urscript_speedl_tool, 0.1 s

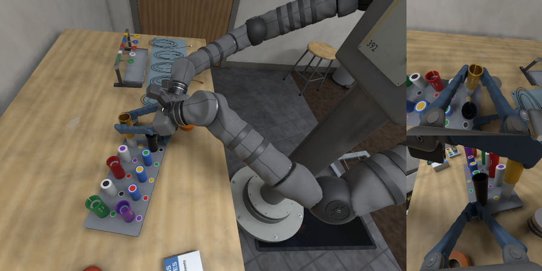R -71 532 377, -20 49 -85, -97 0 22, 0. L -173 439 359, -89 44 12, 13 0 99, 28. Camera 563, 9 79 60, 99 -11 0

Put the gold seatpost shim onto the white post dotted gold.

speedl(in_tool([0.000, 0.000, 0.000, 0.00, 0.00, 0.00]), a=5) # right
rq_move(255) # right
speedl(in_tool([0.000, 0.000, 0.000, 0.00, 0.00, 0.00]), a=5) # left
rq_move(216) # left
